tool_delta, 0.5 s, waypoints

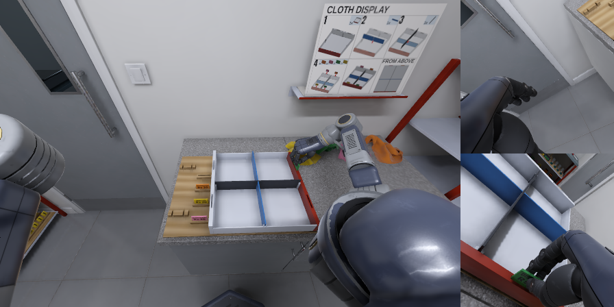R 299 553 510, -9 99 8, -100 -9 -1, 0, tips 15 40 124, 24 52 126, 6 53 125, -10 42 56, -22 42 51. L -487 382 38, 1 100 0, 11 0 -99, 96, tips 15 12 123, 21 -106 124, 4 -106 125, -13 -107 122, -28 -104 102. Base. Head -26 44. Camera 646, 0 70 71, 100 0 0

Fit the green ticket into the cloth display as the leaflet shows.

R498500506501507501500t506534482i494480490m499485492r500500500l501500500 L500500500 B500500500
